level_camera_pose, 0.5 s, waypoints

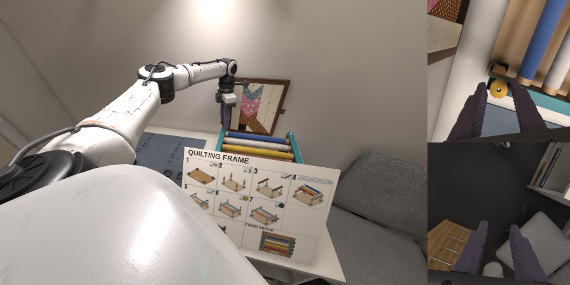R 426 228 -191, 0 100 0, -6 0 100, 34. L 54 392 612, 0 100 0, 27 0 -96, 37. Base. Head 49 40. Camera 552, 0 64 77, 100 0 0
R606557202500600500494500600034 L514598403500600500527500404037 B500500500 E500500

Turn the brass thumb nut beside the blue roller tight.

R606557202500600500495500600034 L514598403500600500528499404000
